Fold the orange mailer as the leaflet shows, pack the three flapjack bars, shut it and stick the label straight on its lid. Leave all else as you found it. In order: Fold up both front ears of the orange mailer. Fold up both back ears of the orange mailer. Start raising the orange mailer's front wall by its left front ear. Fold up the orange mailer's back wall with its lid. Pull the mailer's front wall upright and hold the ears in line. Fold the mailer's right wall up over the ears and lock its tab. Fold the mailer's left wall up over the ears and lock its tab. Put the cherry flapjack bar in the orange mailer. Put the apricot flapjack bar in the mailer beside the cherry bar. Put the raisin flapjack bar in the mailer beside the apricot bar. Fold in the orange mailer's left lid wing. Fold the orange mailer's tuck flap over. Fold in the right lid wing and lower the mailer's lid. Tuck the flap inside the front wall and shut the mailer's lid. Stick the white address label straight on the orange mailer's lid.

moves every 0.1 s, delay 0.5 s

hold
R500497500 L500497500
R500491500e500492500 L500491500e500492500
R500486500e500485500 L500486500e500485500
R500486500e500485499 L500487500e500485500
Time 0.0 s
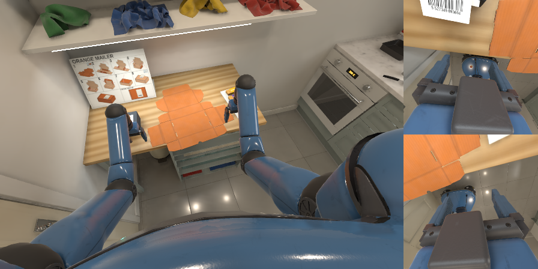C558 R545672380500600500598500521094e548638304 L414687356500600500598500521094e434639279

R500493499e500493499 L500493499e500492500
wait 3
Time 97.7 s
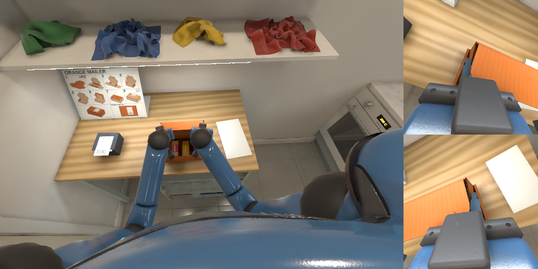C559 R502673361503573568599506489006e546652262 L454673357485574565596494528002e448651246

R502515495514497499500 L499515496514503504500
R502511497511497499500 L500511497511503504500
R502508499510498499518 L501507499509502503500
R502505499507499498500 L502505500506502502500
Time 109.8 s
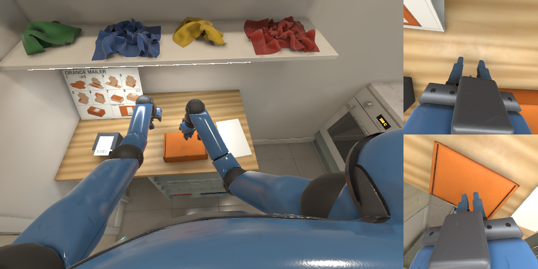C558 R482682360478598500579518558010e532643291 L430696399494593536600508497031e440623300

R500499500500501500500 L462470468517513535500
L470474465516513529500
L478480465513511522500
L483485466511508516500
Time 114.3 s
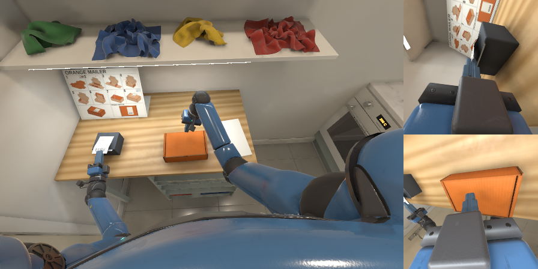C558 R480681368466594497594534507000e532640298 L371688342477500597500600499000e440652238

L563497513494498501500
L566498509495496501500
L566499504496496502500
L565500501498497502500
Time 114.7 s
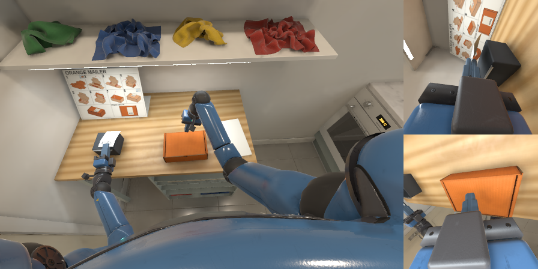C558 R480680369466594497594534507000e532640298 L383682349478505597501600495000e445652234

L565499496501498502500
L566499492503499502500
L566500488505500502500
L565501487506501502500
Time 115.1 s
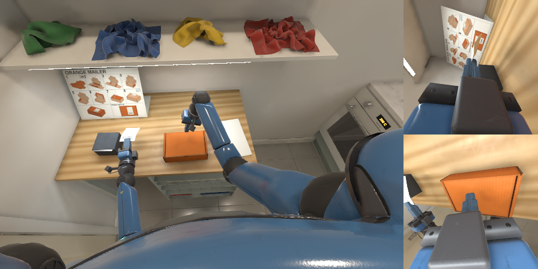C558 R480681369466594497594534507000e532640298 L410680355474514596500599486000e448652225

L565504489506501501500
L565506492506501499500
L562506494505501497500
L555505495504501497500
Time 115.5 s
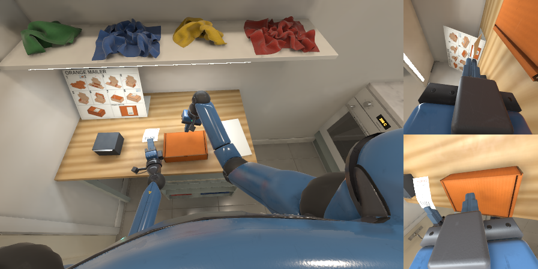C558 R480681369466594497594534507000e532640298 L439680353470513594498599486000e443651222

L537504497
L519502498501501499500
L506501499
hold
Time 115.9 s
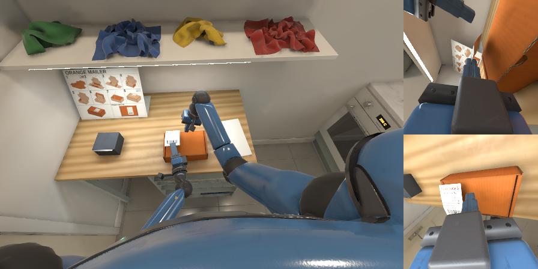C558 R480680369466594497594534507000e532640299 L467682348470503595497600495000e443652230

hold
hold
hold
hold
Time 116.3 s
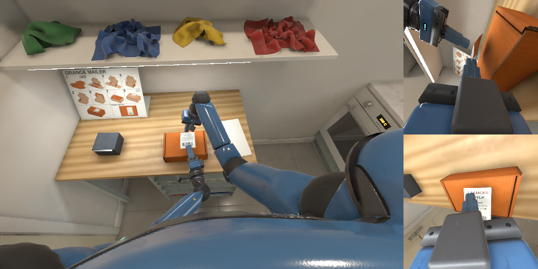C558 R480681369466594497594534507000e532640298 L484683346471500596500600500000e449652237

L500500500
L500501500
hold
hold
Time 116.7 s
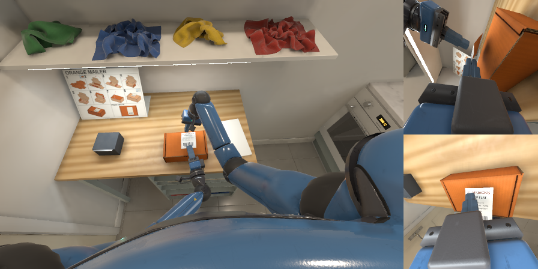C558 R480681369466594497594534507000e532640298 L485683346471500596500600500000e449652238

hold
R499515498 L501509501
R499530497 L501518501500499500500
R499531497 L500517501
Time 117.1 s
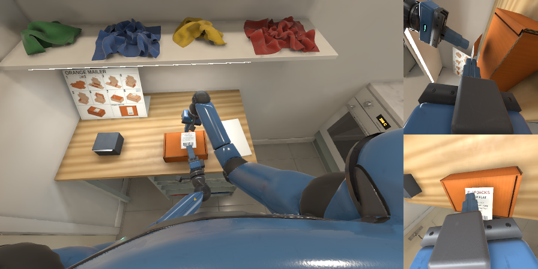C558 R480681369466594497594534507000e532640298 L485683346471500596500600500000e449652238

R500524498 L500511501500500500510
R500515499 L499505500500500500509
R500506499
L500498499
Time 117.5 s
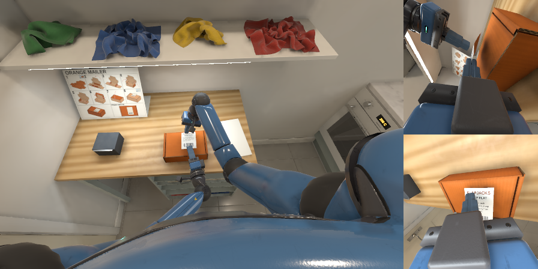C558 R480685368466594497594534507000e532640298 L485686346471500596500600500000e450652239

L500500498
L502500493
L503500486500501500500
L498501475500508500500
